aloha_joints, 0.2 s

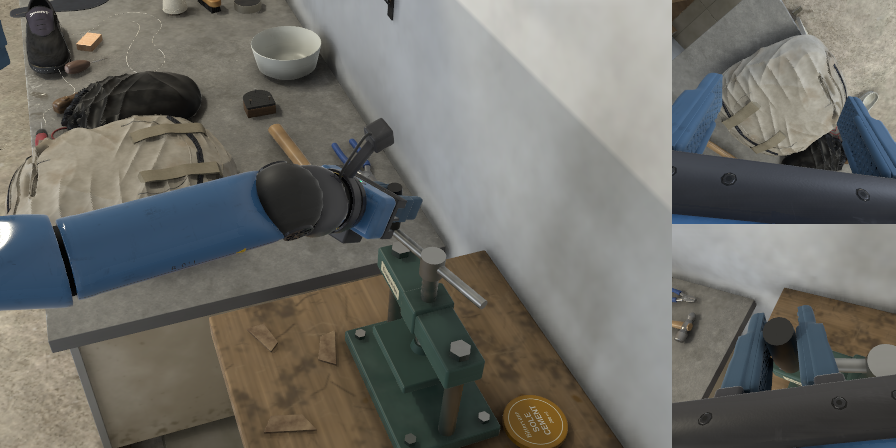R joints 37 38 49 31 -34 143, 718 -609 1076, 82 -25 -52, -29 -96 0, 24. L joints -23 50 64 0 -114 23, 636 -21 1177, 0 0 -100, 0 100 0, 94. Torso joints 845. Camera 24 -858 1689, 67 33 -66, 44 -90 0
[-0.404, 0.869, 1.126, 0.000, -1.995, 0.403, 1.00, 0.639, 0.667, 0.849, 0.541, -0.594, 2.493, 0.25, 0.845]

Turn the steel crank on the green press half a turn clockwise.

[-0.406, 0.873, 1.117, -0.001, -1.991, 0.405, 1.00, 0.638, 0.746, 0.693, 0.609, -0.516, 2.419, 0.20, 0.845]
